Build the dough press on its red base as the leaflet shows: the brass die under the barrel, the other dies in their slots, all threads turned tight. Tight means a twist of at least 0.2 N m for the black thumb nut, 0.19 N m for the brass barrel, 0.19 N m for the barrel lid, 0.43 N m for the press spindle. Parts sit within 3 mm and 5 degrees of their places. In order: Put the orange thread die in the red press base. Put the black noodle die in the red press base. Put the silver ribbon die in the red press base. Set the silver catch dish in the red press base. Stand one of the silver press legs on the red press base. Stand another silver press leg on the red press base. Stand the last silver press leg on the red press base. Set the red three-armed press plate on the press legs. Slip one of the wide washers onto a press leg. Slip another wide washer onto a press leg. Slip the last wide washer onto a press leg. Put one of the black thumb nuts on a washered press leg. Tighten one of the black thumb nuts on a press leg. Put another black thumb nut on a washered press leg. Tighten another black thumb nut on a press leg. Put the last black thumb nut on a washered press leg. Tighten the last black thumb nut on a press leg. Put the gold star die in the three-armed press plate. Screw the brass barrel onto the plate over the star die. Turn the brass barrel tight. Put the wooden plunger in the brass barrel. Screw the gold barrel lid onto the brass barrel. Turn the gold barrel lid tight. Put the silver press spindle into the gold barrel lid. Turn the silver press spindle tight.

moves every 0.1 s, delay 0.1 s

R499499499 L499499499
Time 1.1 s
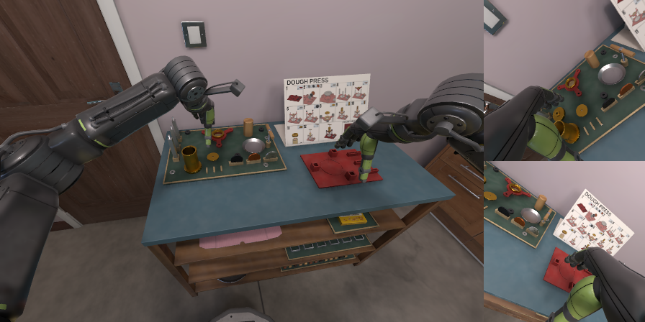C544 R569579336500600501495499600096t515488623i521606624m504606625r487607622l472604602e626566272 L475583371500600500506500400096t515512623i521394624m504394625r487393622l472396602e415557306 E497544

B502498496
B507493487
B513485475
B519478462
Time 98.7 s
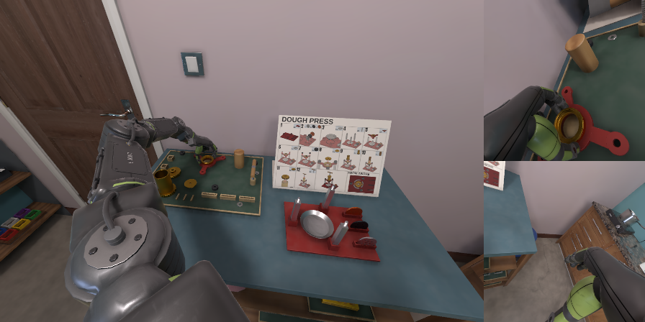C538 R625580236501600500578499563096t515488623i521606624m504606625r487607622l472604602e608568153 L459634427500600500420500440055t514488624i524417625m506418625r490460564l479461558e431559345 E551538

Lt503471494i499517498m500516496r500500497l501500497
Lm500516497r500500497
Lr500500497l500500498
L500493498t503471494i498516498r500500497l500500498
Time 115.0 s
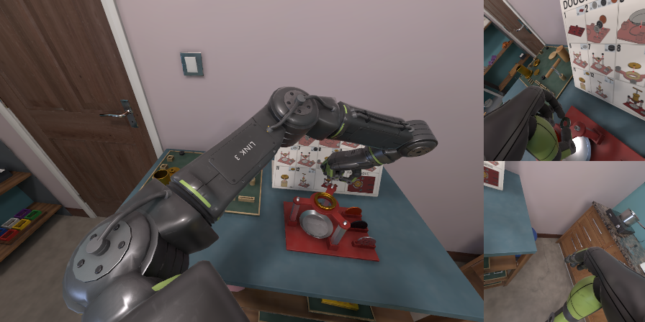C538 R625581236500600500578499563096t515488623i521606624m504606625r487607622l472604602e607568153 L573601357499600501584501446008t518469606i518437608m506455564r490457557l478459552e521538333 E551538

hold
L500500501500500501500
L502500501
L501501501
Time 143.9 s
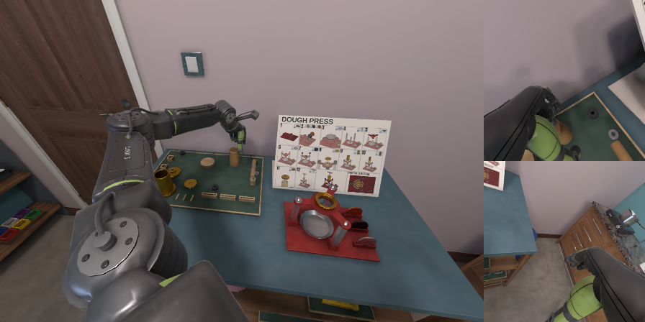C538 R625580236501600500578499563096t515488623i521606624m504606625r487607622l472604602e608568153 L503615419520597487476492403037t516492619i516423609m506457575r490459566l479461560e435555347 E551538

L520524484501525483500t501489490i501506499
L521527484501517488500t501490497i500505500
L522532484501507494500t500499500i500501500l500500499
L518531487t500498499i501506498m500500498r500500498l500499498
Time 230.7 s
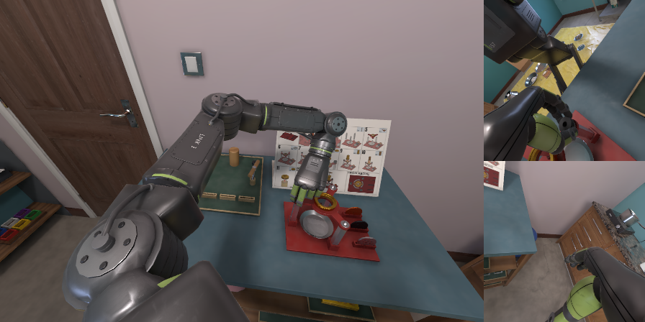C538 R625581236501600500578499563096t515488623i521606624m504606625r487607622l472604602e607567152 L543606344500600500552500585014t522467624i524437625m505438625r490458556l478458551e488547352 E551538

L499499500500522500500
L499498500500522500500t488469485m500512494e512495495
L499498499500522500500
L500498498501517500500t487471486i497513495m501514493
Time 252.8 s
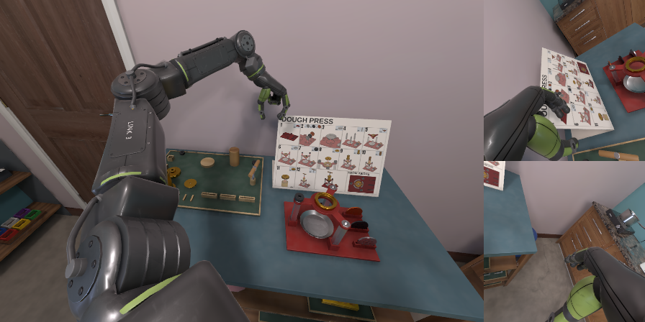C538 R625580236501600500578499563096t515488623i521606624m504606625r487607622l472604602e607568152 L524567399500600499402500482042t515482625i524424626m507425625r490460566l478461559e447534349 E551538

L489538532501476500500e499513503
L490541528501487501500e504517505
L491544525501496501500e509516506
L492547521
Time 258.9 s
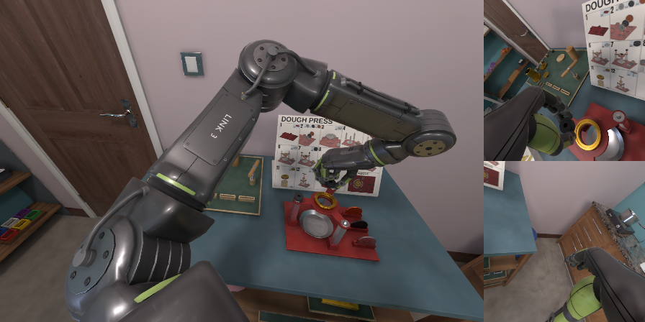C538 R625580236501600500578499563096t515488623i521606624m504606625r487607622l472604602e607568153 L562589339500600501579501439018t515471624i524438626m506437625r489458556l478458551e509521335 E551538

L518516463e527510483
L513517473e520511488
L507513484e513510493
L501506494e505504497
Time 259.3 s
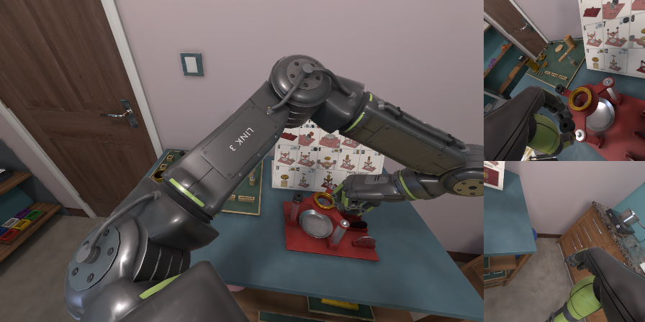C538 R625581236500600500578499563096t515488623i521606624m504606625r487607622l472604602e607568153 L569597325499600501579501439018t515471624i524438626m506437625r489458556l478458551e520525328 E551538

hold
hold
L499499500
L499500500
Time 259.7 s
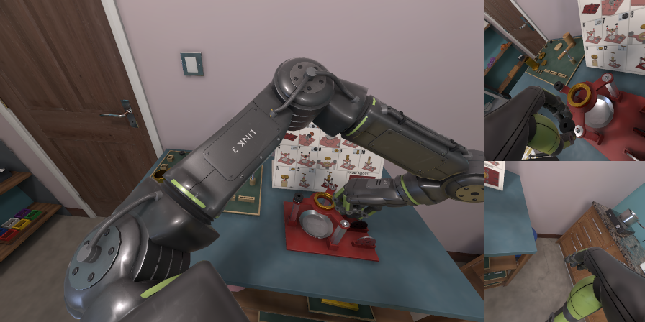C538 R625581236501600500578499563096t515488623i521606624m504606625r487607622l472604602e607568153 L570598324500600501579501439018t515471624i524438626m506437625r489458556l478458551e522526327 E551538

L499501501
L498504501
L498509501
L498513500
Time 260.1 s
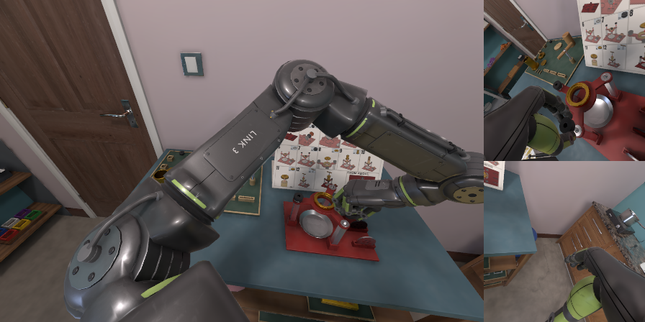C538 R625581236500600500578499563096t515488623i521606624m504606625r487607622l472604602e607568153 L570599325500600501579501439018t515471624i524438626m506437625r489458556l478458551e522526327 E551538

L499514500
L499510500499506500500
L499505500499517500500
L499501500500530499500
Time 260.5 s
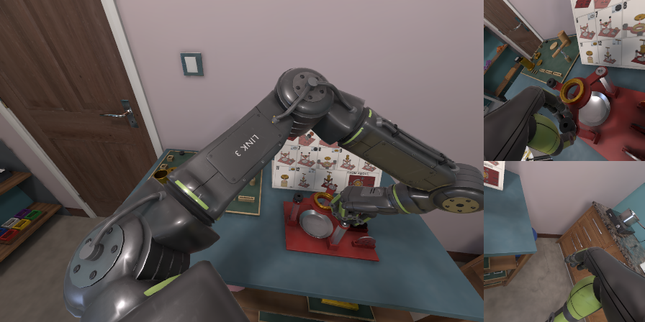C538 R625581236500600500578499563096t515488623i521606624m504606625r487607622l472604602e607568153 L570604325499600500574500433018t516471624i524439626m506437625r489458556l478458551e523529328 E551538

L498501500500544499500e484486507
L499499500500553499500
L499499499500556500500
L499499499500556500500e466490520
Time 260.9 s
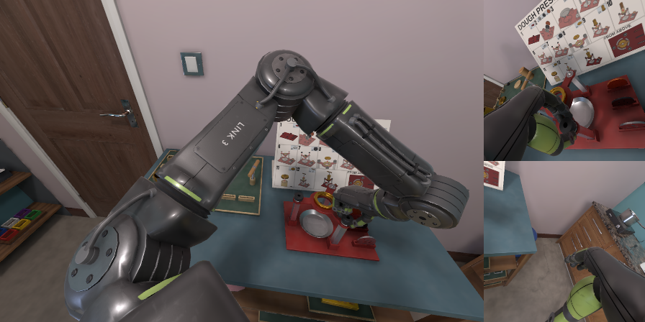C538 R625580236500600500578499563096t515488623i521606624m504606625r487607622l472604602e607568153 L570605325500600500515500401018t516471624i524438626m506437625r489458556l478458551e516524332 E551538

L499499499500556500500
L499499499500555500500e457500524
L499499499499555500500
L498499499499553499500e456508519
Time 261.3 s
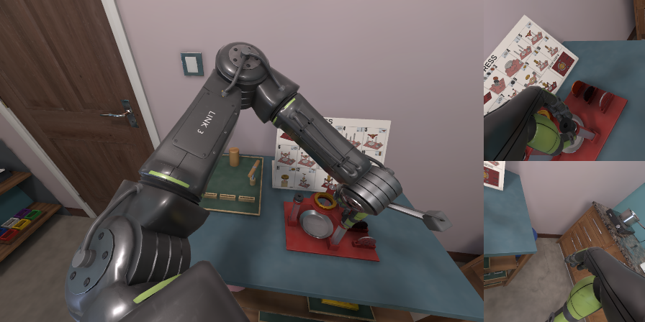C538 R625581236500600500578500563096t515488623i521606624m504606625r487607622l472604602e607568153 L570605324499600500436499424018t516471624i524439626m506437625r489458556l478458551e499522341 E551538

L498499499500546499500
L498499498500540499500e476500506
L499499499500536500500
L499499500500531500500
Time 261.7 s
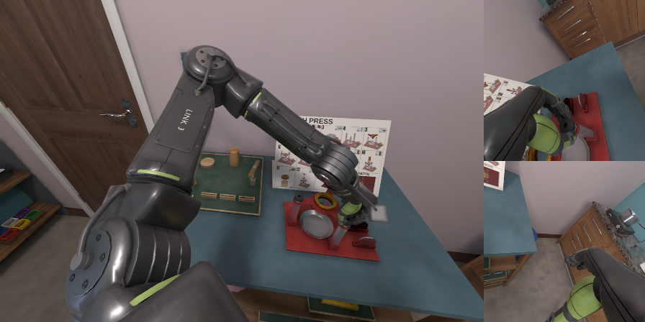C538 R625581236501600500578499563096t515488623i521606624m504606625r487607622l472604602e607568153 L570605324499600500402499481018t516471624i524438626m506437625r489458556l478458551e484524347 E551538

L499499500500528499500e491512506
L499499500500527499500e489529513
L499499500500528499500t499483495r500499500e491542516
L499499500500530500500e496547514
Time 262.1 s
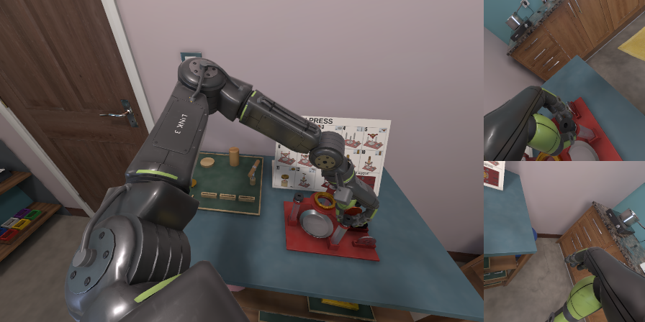C538 R625580236501600500578499563096t515488623i521606624m504606625r487607622l472604602e607568153 L570605324500600500403500524018t516471624i524439626m506437625r489458556l478458551e479529350 E551538

L499499500500533500500e501547510
L498499500500536500500e511545505
L498499500500544500500e523540500
L498500500500552500500
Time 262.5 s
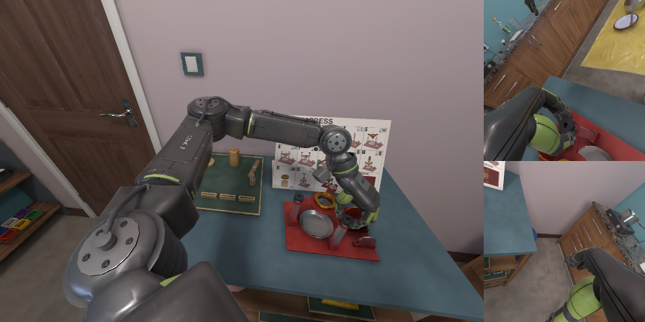C538 R625580236501600500578499563096t515488623i521606624m504606625r487607622l472604602e607567153 L570605324499600500428499569018t516471624i524439626m506437625r490457556l478458551e480549354 E551538

L499500500500556499500
L499500500500556499500
Re500501501 L499500500501556500500e552496479
L499500500501557500500
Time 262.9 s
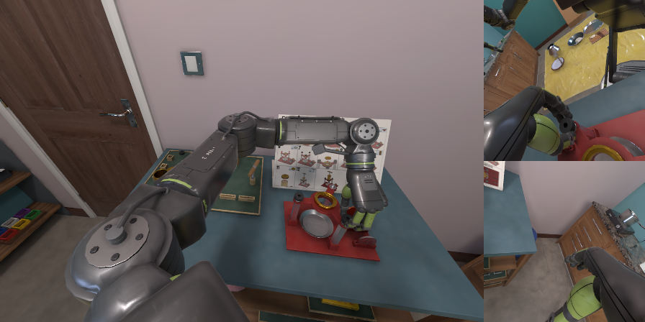C538 R625580236501600500578499563096t515488623i521606624m504606625r487607622l472604602e607568153 L570605324501600499502501600018t516471624i524439625m506437625r490457556l478458551e497558350 E551538

L499500501501557500500e546492473
L499500500502556500500e541479472
L499500501502557500500e535469471
Re500499500 L499499501502555500500e527477475
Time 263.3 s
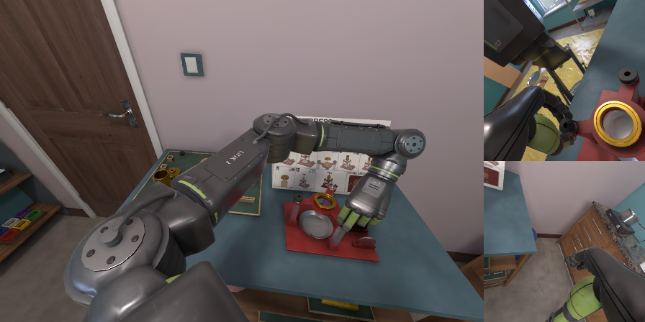C538 R625581236500600500578500563096t515488623i521606624m504606625r487607622l472604602e607568153 L569605324501600499577500564018t516471624i524439625m506437625r490457556l478458551e516553339 E551538

L499499501502547500500e517485483
L499499502501536500500
L499499502501521500500
hold
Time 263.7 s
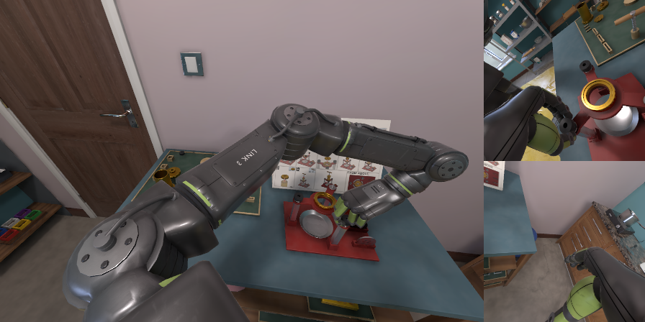C538 R625581236501600500578499563096t515488623i521606624m504606625r487607622l472604602e607568153 L570605324499600498600501506018t516471624i524439625m506437625r490457556l478458551e523545333 E551538

hold
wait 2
L498500501
L497500502
hold
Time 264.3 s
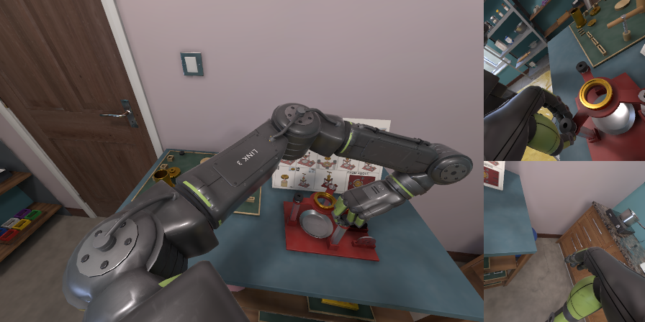C538 R625581236500600500578499563096t515488623i521606624m504606625r487607622l472604602e607568153 L570605324499600499600501504018t515471624i524439625m506437625r490457556l478458551e524545332 E551538

L498500502
hold
hold
Lt500488497i499506498m500505498
Lt500497500i500501500m500501500
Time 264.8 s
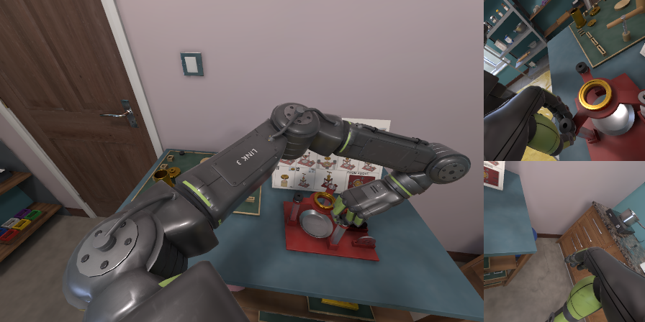C538 R625581236500600500578499563096t515488623i521606624m504606625r487607622l472604602e607568153 L569605325500600499600500504018t515471625i524439625m506437625r490457556l478458551e523545333 E551538

Lt500502500i500498500m500499500
L499500500501499500500t500503500i500496500m500496500
L499500500501488500500t500505500i500492500m500494500r500501501l500500501e501501499
L499499500500475499500t500504500m500494500r500502503l501502503
L499498500500460499500t500502500i500496500m500498500r501503504l501503504e493505508
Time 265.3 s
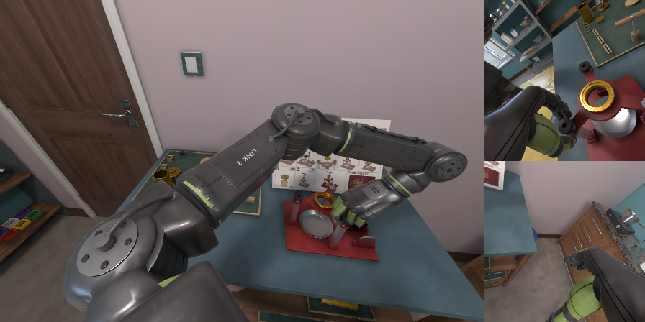C538 R625581236500600500578499563096t515488623i521606624m504606625r487607622l472604602e607568153 L569605325500600500599500517028t515476625i524433626m506432625r490458557l478458552e523545332 E551538

L499499500500448500500r500501506l500501504
L499499501500443500500t500499500l500500502e477503519
L498499501499443499500r500501503l500500502
L498498501500442499500r500500502e458498527
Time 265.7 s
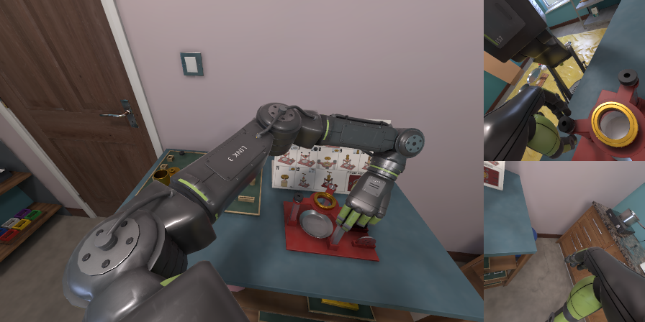C538 R625581236500600500578499563096t515488623i521606624m504606625r487607622l472604602e607567153 L570605325499600501559500581030t515476625i524431626m506431625r490459563l478460556e517547338 E551538

L498498500500442499500r500500502l500500502
L498498500500442499500r500500502e449491522
L498498500500443499500l501500502
L498497499499444499500r500500501e453483511
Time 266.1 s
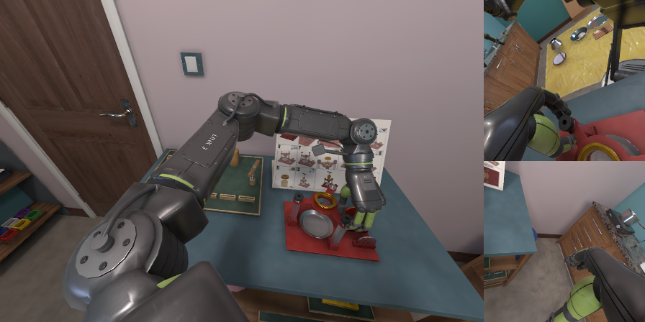C538 R625580236500600500578499563096t515488623i521606624m504606625r487607622l472604602e607567152 L570605325499600501475498597030t515476625i524430626m506431625r490460565l478460558e497545349 E551538

L498498499500447498500
L498498499500455498500l500501501
L498498498500462498500e485470494
L499498498500466499500e499458486
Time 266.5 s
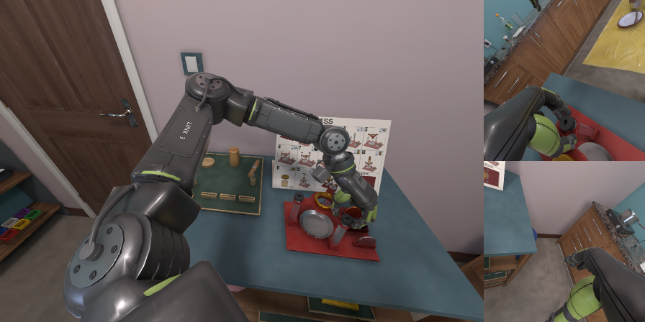C538 R625580236501600500578499563096t515488623i521606624m504606625r487607622l472604602e607568153 L569605325499600500416499554030t515476625i524430626m506431625r490460566l479461560e481536352 E551538

L500498498500470500500
L499499499500475500500
L498499499500480500500e513469480
L498498499500482500500e507485489
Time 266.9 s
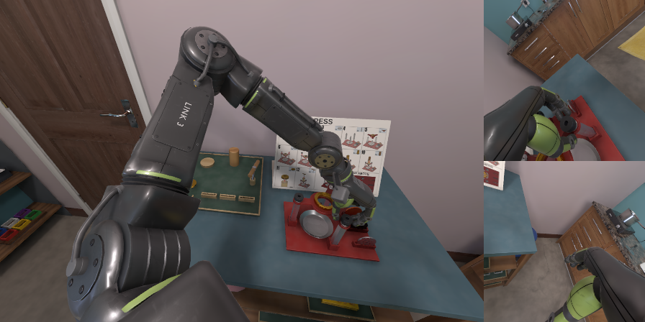C538 R625581236500600500578500563096t515488623i521606624m504606625r487607622l472604602e607568153 L569606325500600500401500515030t515476625i524430626m506431625r490460566l478461560e483517343 E551538

L498499499499482500500e503497497
L498500499500481500500e500507504
L499499500500479500500e498516510
L500499500500469500500e503524513
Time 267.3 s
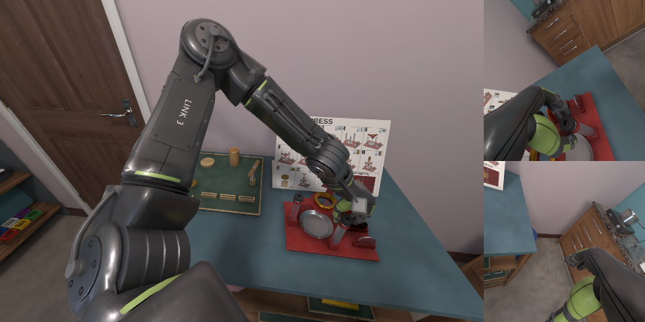C538 R625581236500600500578499563096t515488623i521606624m504606625r487607622l472604602e607568153 L569605325499600500401499487030t515476625i524430626m506431625r490460566l478461560e485514342 E551538

L500499500500458500500
L500499500500450500500
L500499498501445500500e543503487
L500499498501443500500
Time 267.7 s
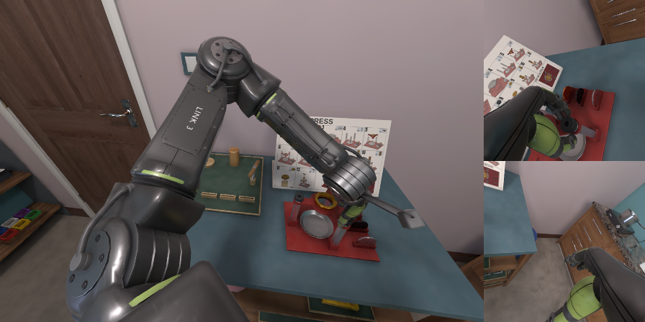C538 R625580236501600500578499563096t515488623i521606624m504606625r487607622l472604602e607568153 L569605325500600499430499429030t515476625i524430626m506431625r490460566l478461560e491520343 E551538

L500500499500442500500
L499500500500442501500
L499500500500442501500e540509477
L499500499500442501500
